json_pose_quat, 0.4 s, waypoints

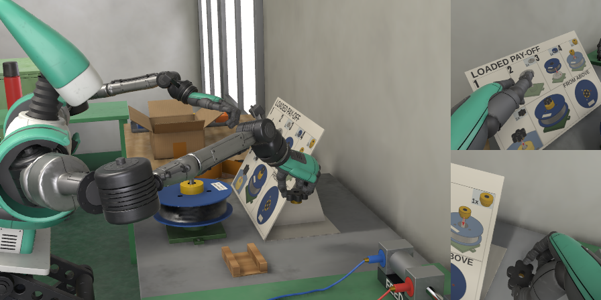R 630 -213 148, 8 43 -90, 99 -14 2, 24, tips 15 17 124, 15 67 125, 6 45 62, -10 43 56, -22 41 51. L 555 207 195, 11 -48 -87, -92 29 -27, 0, tips 64 -96 80, 23 -80 105, 5 -84 111, -14 -78 106, -32 -69 91. Base. Camera 149 -1483 629, 23 93 -27, 97 -25 -4
{"right": {"position": [0.630, -0.213, 0.148], "rotation": [0.141, -0.736, -0.639, -0.176], "gripper": 0.024, "thumb": [0.015, 0.017, 0.124], "index": [0.015, 0.067, 0.125], "middle": [0.006, 0.045, 0.062], "ring": [-0.010, 0.043, 0.056], "little": [-0.022, 0.041, 0.051]}, "left": {"position": [0.555, 0.207, 0.195], "rotation": [0.094, 0.548, -0.797, 0.237], "gripper": 0.000, "thumb": [0.064, -0.096, 0.080], "index": [0.023, -0.080, 0.105], "middle": [0.005, -0.084, 0.111], "ring": [-0.014, -0.078, 0.106], "little": [-0.032, -0.069, 0.091]}, "base": [0.000, 0.000, 0.000]}

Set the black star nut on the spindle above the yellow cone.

{"right": {"position": [0.553, -0.152, 0.178], "rotation": [0.176, -0.611, -0.758, -0.145], "gripper": 0.009, "thumb": [0.016, 0.036, 0.121], "index": [0.017, 0.049, 0.120], "little": [-0.021, 0.041, 0.052]}, "left": {"position": [0.554, 0.207, 0.195], "rotation": [0.097, 0.551, -0.795, 0.236], "thumb": [0.064, -0.095, 0.080], "middle": [0.005, -0.084, 0.112], "ring": [-0.013, -0.077, 0.105]}}
